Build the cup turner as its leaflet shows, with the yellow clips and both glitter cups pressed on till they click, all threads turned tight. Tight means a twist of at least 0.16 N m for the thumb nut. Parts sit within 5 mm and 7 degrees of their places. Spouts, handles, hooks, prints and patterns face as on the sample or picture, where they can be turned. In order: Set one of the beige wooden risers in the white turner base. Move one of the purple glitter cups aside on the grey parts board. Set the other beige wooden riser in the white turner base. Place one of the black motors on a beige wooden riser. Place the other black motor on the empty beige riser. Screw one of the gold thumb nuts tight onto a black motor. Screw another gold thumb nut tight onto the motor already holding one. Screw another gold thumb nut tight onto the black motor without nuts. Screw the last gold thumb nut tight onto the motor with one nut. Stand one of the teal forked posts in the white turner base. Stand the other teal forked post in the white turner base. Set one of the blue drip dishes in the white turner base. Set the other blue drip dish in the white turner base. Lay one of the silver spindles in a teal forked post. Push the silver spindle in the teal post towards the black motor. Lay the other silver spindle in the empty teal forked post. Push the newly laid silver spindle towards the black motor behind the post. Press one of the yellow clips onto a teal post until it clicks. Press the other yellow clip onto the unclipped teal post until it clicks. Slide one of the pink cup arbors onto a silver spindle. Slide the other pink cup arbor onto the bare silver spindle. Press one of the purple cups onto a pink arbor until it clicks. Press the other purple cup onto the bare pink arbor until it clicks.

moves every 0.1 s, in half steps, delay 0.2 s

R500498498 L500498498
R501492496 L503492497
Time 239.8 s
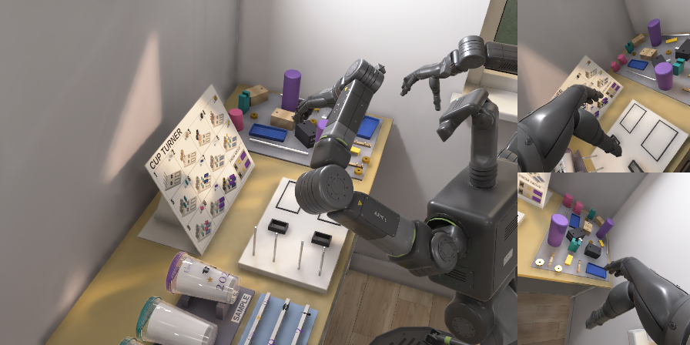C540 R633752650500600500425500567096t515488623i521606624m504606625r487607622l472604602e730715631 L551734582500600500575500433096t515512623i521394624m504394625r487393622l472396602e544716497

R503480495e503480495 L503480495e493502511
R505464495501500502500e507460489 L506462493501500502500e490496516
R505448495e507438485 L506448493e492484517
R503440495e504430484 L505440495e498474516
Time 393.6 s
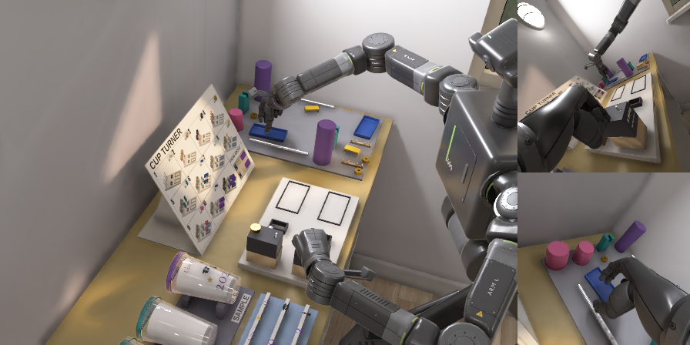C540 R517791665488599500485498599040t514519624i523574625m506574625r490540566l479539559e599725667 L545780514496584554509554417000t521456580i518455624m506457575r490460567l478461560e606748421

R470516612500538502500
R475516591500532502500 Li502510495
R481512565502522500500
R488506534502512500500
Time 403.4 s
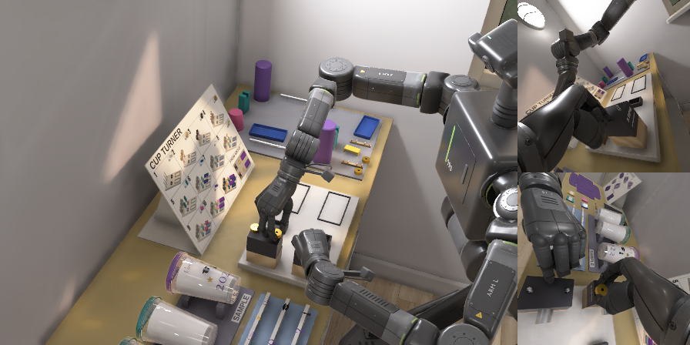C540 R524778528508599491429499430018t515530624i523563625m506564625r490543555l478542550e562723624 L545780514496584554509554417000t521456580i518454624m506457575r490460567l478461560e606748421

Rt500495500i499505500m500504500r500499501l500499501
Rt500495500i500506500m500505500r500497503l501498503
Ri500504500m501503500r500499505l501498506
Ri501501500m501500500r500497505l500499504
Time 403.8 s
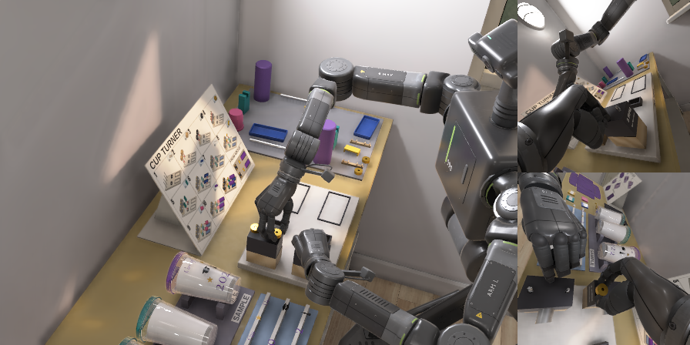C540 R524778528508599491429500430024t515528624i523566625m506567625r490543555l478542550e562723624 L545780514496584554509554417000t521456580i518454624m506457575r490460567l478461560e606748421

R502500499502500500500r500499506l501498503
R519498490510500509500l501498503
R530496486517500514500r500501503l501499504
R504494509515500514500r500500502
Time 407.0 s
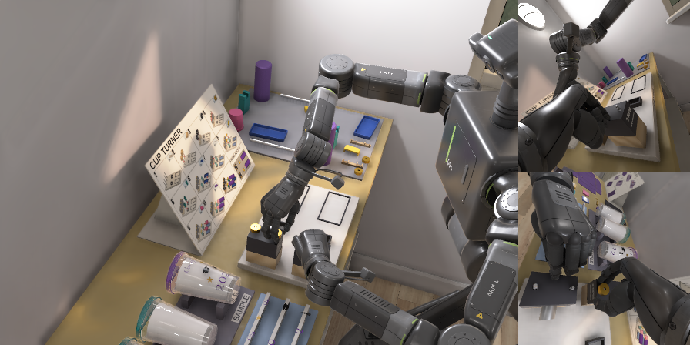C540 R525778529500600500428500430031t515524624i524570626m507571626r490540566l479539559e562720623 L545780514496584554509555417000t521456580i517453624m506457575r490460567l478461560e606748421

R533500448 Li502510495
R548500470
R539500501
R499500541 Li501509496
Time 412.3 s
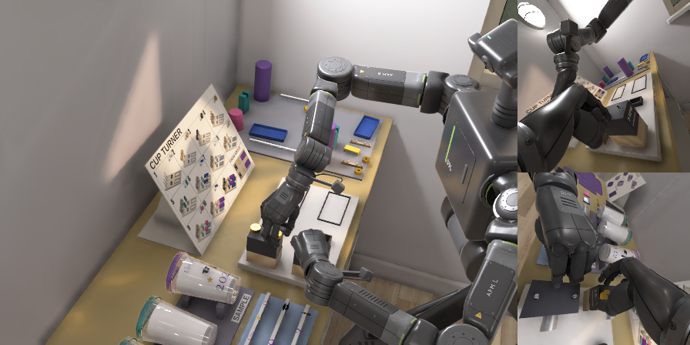C540 R527778524500600500428501430030t515524625i524569626m507569625r490540566l479539559e560719618 L545780514496584554510554417000t521456580i519454624m506457575r490460567l478461560e606748421

R449502517 Li502510495
R479502475
R518500449e487496458 Li503510495
R541500456 Li503511495
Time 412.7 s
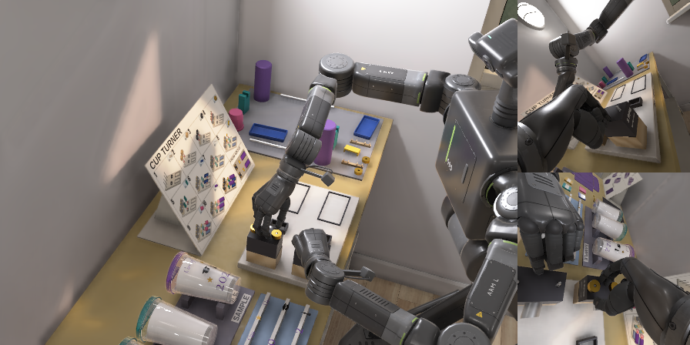C540 R520778530501600500428500430030t515524625i524570626m507570625r490540566l479539559e562720623 L545780514496584554509554417000t521456580i518456623m506457575r490460567l478461560e606748421

R552498481 Li503511495
R522500521
R479500555 Li502509495
R449500550 Li502509495
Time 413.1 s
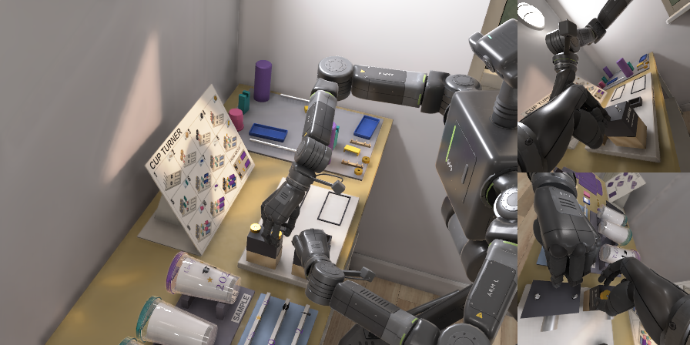C540 R527778524500600500428500430030t515524625i524569626m507569625r490540566l479539559e560719618 L545780514496584554509554417000t521456580i518455623m506457575r490460567l478461560e606748421

R449502515
R479502475 Li503511495
R518500449e488494462
R542498458 Li503511495
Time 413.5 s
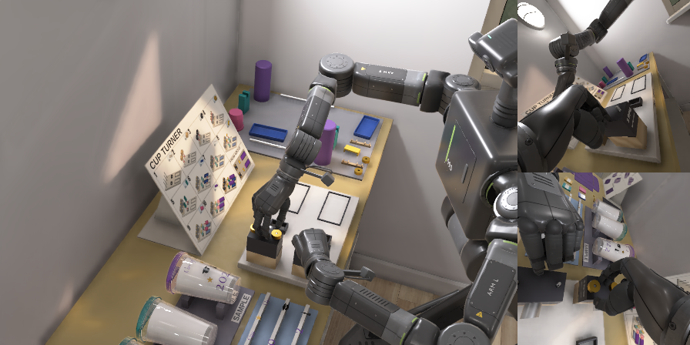C540 R520779530501600500428500430030t515524625i524570626m507570625r490540566l479539559e562720622 L545780514496584554509554417000t521456580i518456623m506457575r490460567l478461560e606748421

R549496483 Li503512495
R520498521t502504499
R477500554 Li502510495
R451502550t500500499 Li502508496
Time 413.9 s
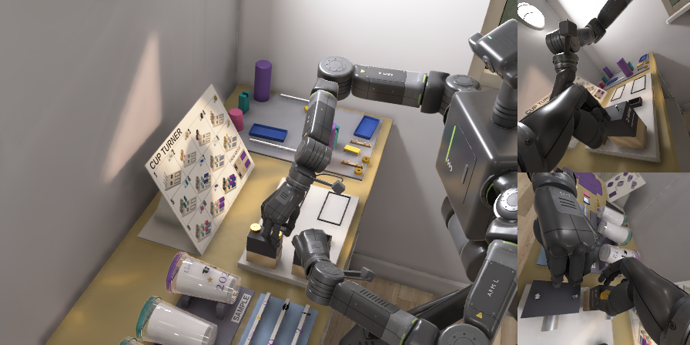C540 R527778524500600500428500430030t515524625i524569626m507569625r490540566l479539559e560719618 L545780514496584554509554417000t521456580i518455623m506457575r490460567l478461560e606748421

R451502515t500499500 Li501507496
R482500473500492500500 Lt500499500i501506497
R518500449500480500500 Li501507497
R534500461500470500500e493496478
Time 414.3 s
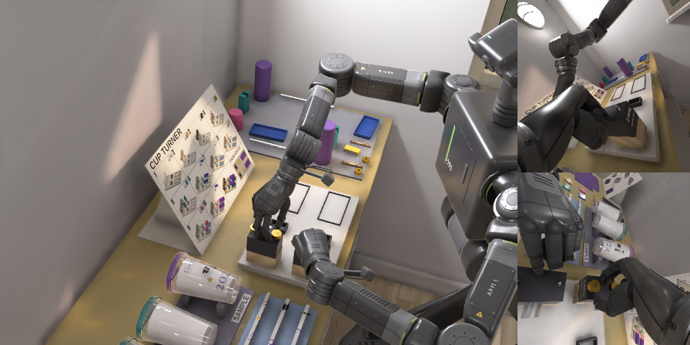C540 R520779530500600500428500430030t515524624i524570626m507569625r490540566l479539559e562719623 L545780514496584554509554416000t521456580i518456623m506457575r490460567l478461560e606748421

R525498487500466500500t502504500 Li501508496
R503498513500464500500t502506500
R492500525498464500500 Li501508496
R490500518498454500500 Li502509496
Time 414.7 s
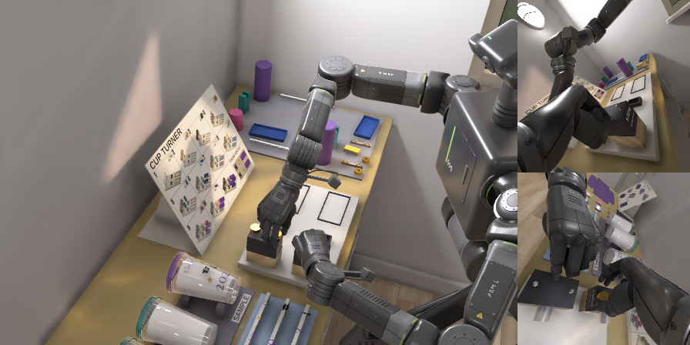C540 R525778525500600501443501418031t515523625i524569626m507569625r490540566l479539559e561719619 L545780514496584554509554417000t521456580i517454624m506457575r490460567l478461560e606748421

R494500509500440500500 Li502510496
R498500501500424500500t499500500
R498500500500436500500t499499500 Li500509496
R500498500498462500500 Li499508496
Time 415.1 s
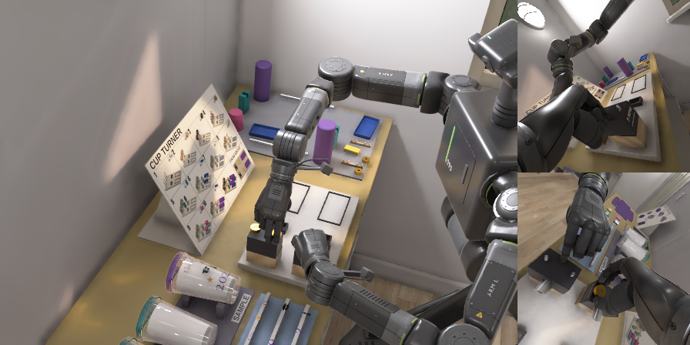C540 R523779527500600501473501404029t516525625i524569626m507569625r490540566l479539559e561721621 L544780514495584554509554417000t521456580i519454624m506457575r490460567l478461560e606748421

R500498500500488500500 Li500508496
Rt500502500i500499500m500499500 Li500505497
R500500502t500506500i500493500m500494500
Ri500489500m500489500 Li501507497
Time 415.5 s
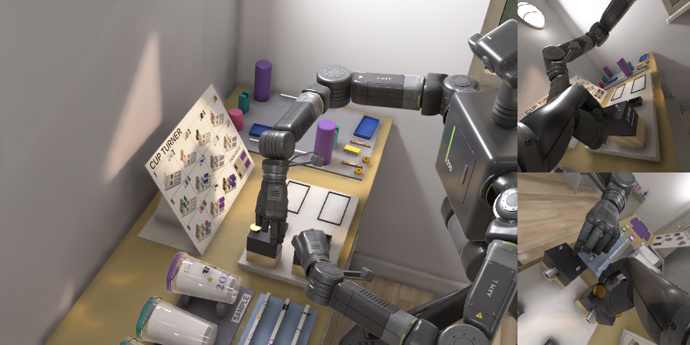C540 R523778527500600500495500400030t515524625i524569626m507569625r490540566l479539559e561726618 L545780514496584554509554416000t521456580i518455624m506457575r490460567l478461560e606748421

Rt500507498i500498499m500498499 Li500507497
Rt502519494i499495497m499496497r500501498l500501498 Li501508497
Rt504532487i498490495m499492494r500500497l500500497 Li502510496
Rt505536484i498487495m499488494l501500497
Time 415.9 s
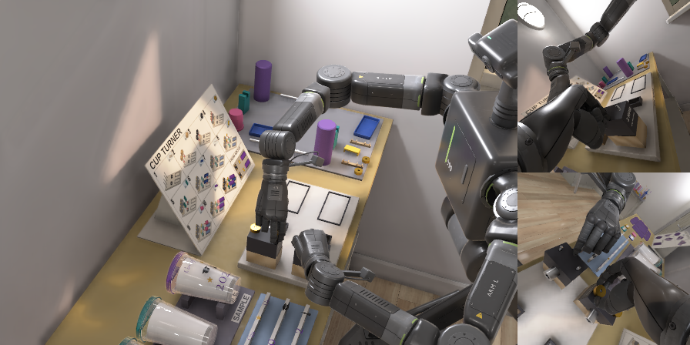C540 R523778528500600500495500400021t515527625i524563625m507563625r490540566l479539559e561725618 L545780514496584554509554417000t521456580i517454624m506457575r490460567l478461560e606748421

Rt505537482i498485494m499487494r500500497l501500497 Li501508496
Rt505535483i497484494r500500497
Rt506538482i497481493m500485493l500500498
Rr500500497l500500498
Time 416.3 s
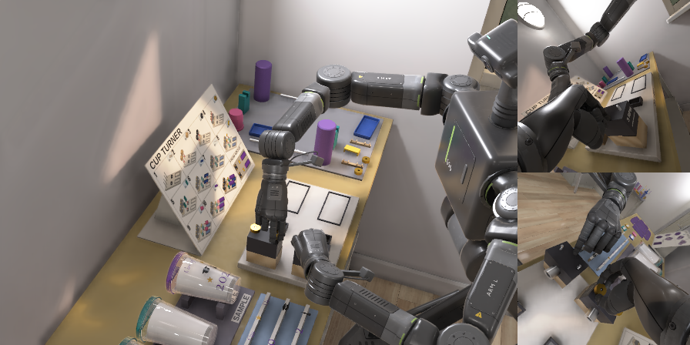C540 R523779528500600500495501400016t514531623i524563624m505562623r490540562l479539556e561726618 L545780514496584554509554417000t521456580i518455623m506457575r490460567l478461560e606748421

Rl500500498 Li501508496
R501498496500504500500 Li502509496
R501498496500522500500r500501498l500501498
R501498496500540500500 Li502510496
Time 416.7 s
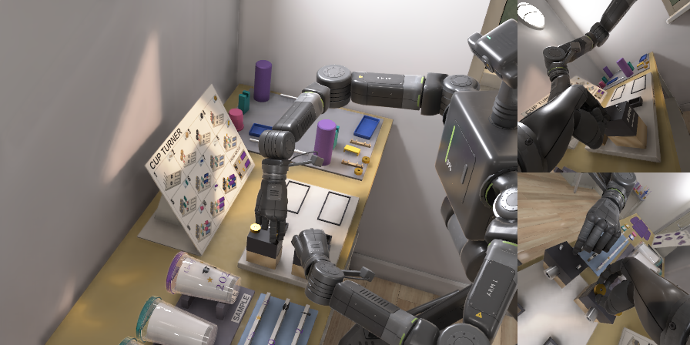C540 R523779528500600500495500400015t514531624i524562624m506561623r491540559l479540553e561726618 L545780514496584554509554417000t521456580i518455623m506457575r490460567l478461560e606748421

R501498496500552500500 Li499509496
R500498498500556500500t509538481r499501499l500501499 Li499510495
R499498498500556502500 Li500508496
R499498498498556501500
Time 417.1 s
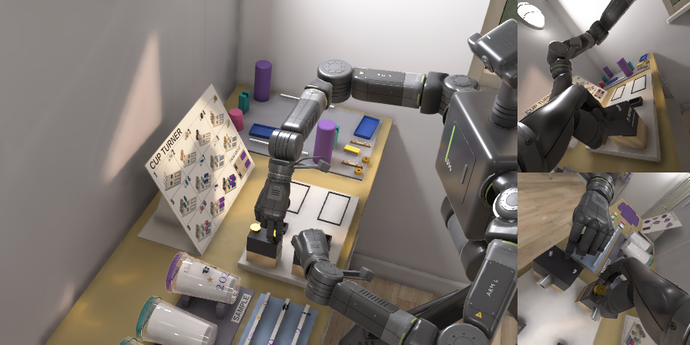C540 R523779528501600501470501405015t511531623i524561624m507562623r491541557l479540552e561723620 L545780514496584554509554417000t521456580i518455623m506457575r490460567l478461560e606748421

R499498498498556501500t512538481r500501499 Li502509496
R499498498500556500500 Li502510495
R497498497500556500500
R497498497500556500500t515538481m498484493r500501499l500501500 Li500509495
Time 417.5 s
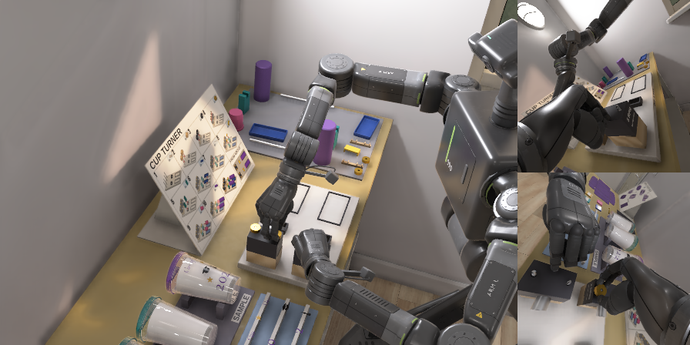C540 R524779528500600500439500421015t509531623i524560624m507562623r490542556l478541551e561719622 L545780514495584554509554417000t521456580i518454624m506457575r490460567l478461560e606748421

R499498498500556500500
R497498497500554500500 Li501510496
R497498497500542500500 Li501508496
R497498497500530502500t518538481 Li502510495
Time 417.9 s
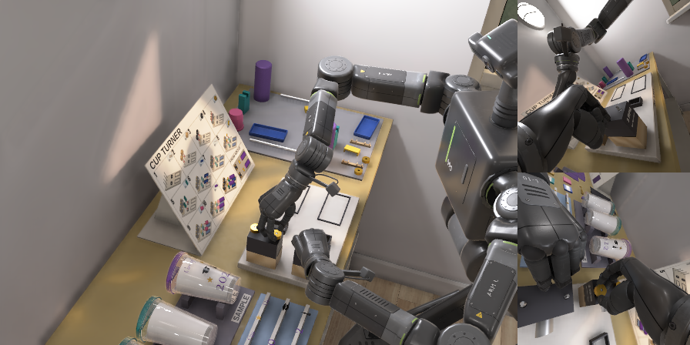C540 R524779528501600500415501447014t508532623i525560624m505562624r490543556l478542551e560720618 L545780514496584554509554417000t521456580i518454623m506457575r490460567l478461560e606748421

R499498498500522502500e496494483 Li502511495
R499496498500520500500t520538481i496483493 Li502510495
R498500500500500500500
Rt520538480i495482492 Li502510495
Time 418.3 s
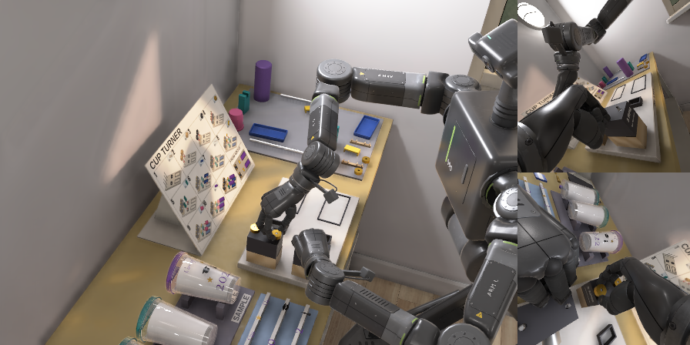C540 R524779528500600500407500464013t507533623i525560624m504560624r490543556l478542551e560720615 L545780514496584554509554417000t521456580i518455623m506457575r490460567l478461560e606748421

hold
Rt520538480i495480491 Li502510495
hold
R498500500500500500500
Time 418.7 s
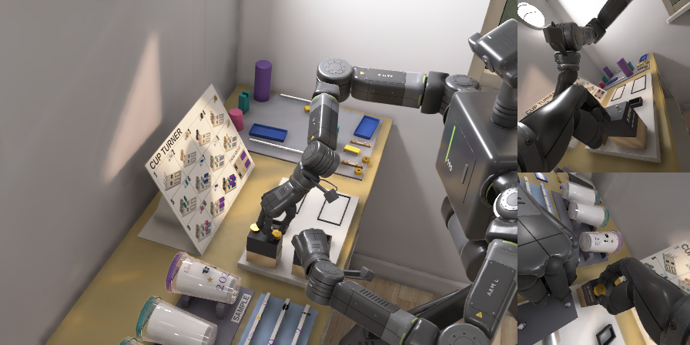C540 R524779528500600500407500462013t509533623i524562625m504560623r490543556l478542551e560720615 L545780514495584554509554417000t521456580i518455623m506457575r490460567l478461560e606748421

hold
Li502509496
Rt520538480i494478490m501489494
hold
Rt511521493i497488496m500494497 Li501512495
